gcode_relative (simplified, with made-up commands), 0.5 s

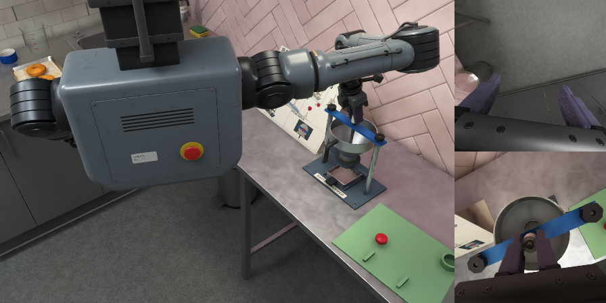R 322 -622 289, 6 -30 -95, -98 -19 0, 23. L 636 204 232, 0 0 -100, 0 100 0, 94. Base. Camera -749 -36 1159, 75 -10 -66, -17 -99 -3

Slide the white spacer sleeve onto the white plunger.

T1 G91 G1 X0.0 Y0.3 Z-11.2 A0.0 B0.0 C0.0 S39.3
